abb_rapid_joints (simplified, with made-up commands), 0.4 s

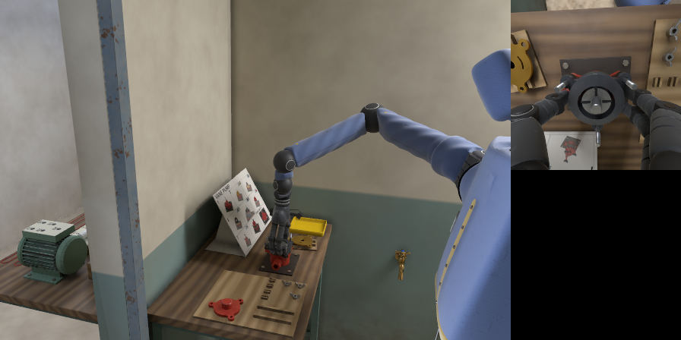R joints 105 51 -121 104 -69 4 52, 738 -388 90, 0 -1 -100, 1 100 0, 85, tips 0 -54 176, 15 53 178, -15 53 178. Torso joints 734. Base. Camera 295 1044 882, 35 -89 -30, -93 -37 1
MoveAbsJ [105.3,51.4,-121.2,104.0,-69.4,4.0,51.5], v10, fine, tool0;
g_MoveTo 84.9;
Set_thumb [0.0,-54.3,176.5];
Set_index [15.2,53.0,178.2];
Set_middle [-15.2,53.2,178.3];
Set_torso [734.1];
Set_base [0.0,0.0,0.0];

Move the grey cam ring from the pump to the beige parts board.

MoveAbsJ [106.0,51.7,-120.7,104.4,-70.2,4.5,51.6], v10, fine, tool0;
g_MoveTo 68.2;
Set_thumb [0.0,-24.4,171.4];
Set_index [15.2,27.8,175.1];
Set_middle [-15.2,27.0,174.3];
